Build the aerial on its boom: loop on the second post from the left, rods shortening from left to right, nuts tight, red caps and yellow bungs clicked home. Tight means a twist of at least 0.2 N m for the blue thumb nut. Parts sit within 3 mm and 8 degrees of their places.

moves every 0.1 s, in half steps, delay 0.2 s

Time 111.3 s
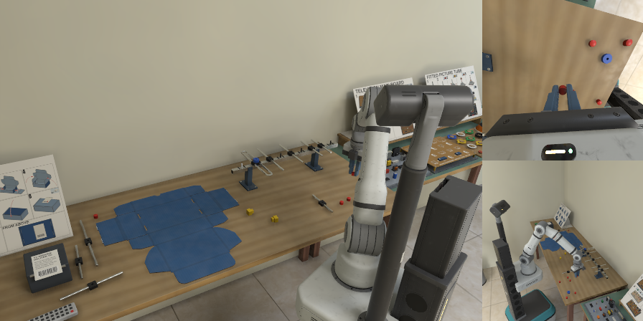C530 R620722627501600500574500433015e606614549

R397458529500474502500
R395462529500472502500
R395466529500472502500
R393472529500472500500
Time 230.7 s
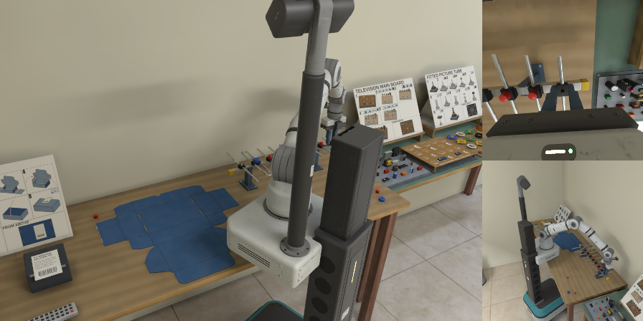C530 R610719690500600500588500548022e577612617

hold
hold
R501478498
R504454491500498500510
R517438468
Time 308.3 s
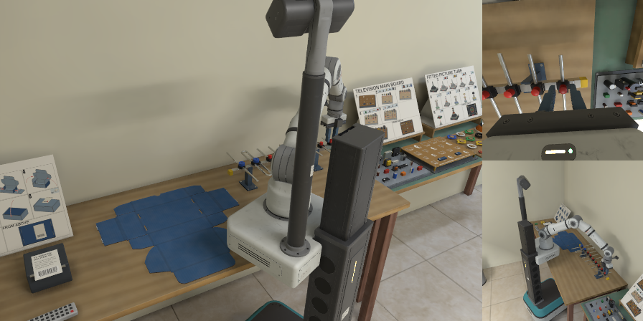C530 R610716689500600500588500548028e577610616

R502482501
R503460499
R503432495
R506416487500500500532
R515412472
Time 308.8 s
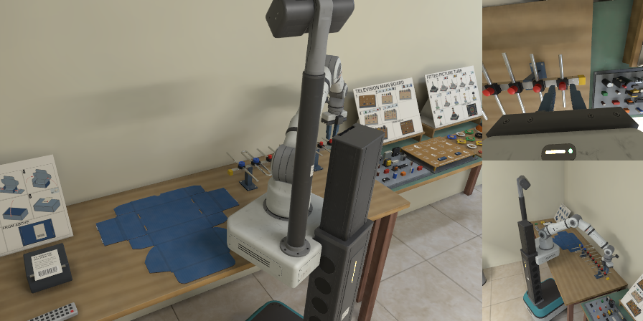C530 R610711689500600500588500548028e576608615

R526420455
R533436440
R535448439
R527464451
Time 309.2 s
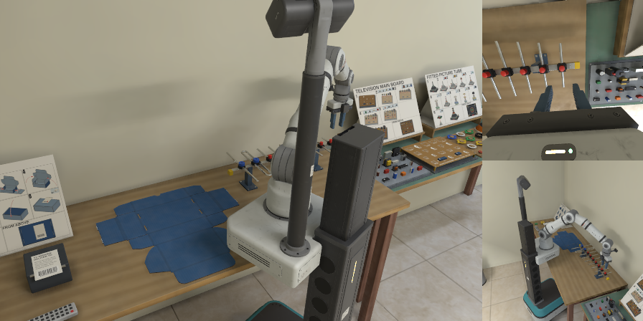C530 R614694682500600501588499548044e576598607

R519474465
R510486478
R508490488
R503496495
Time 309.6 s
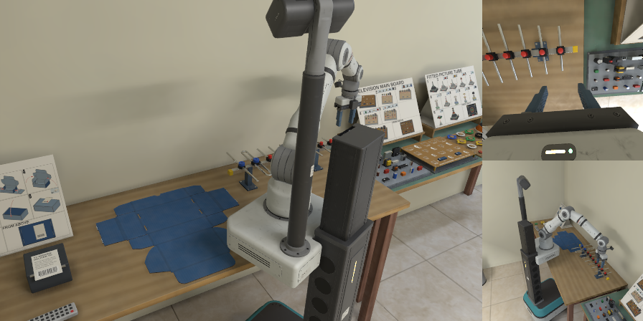C530 R619687673500600501588500548060e577591599

R501498498
R501500498
hold
hold
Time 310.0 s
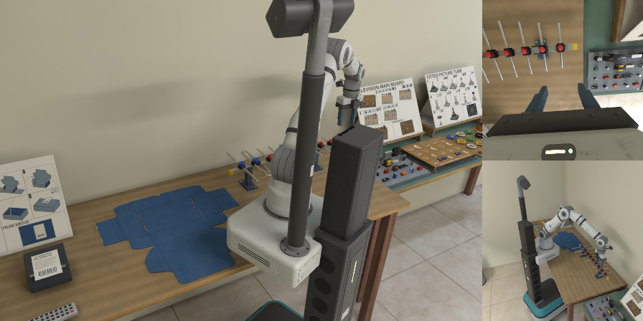C530 R619686672500600500588500548060e577590598

hold
hold
hold
hold
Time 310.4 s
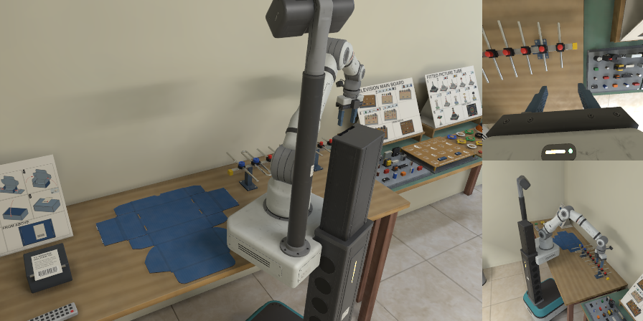C530 R619686672500600500588500548060e577590598

hold
hold
hold
hold
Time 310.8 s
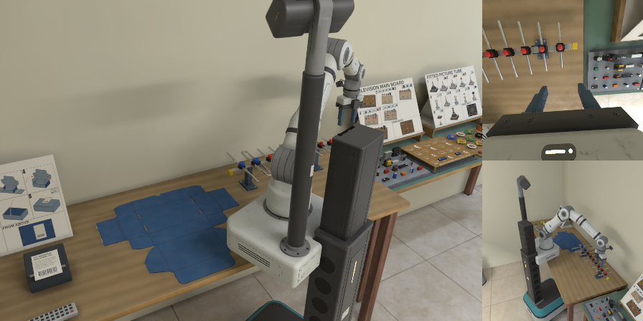C530 R619686672500600500588500548060e577590598

done
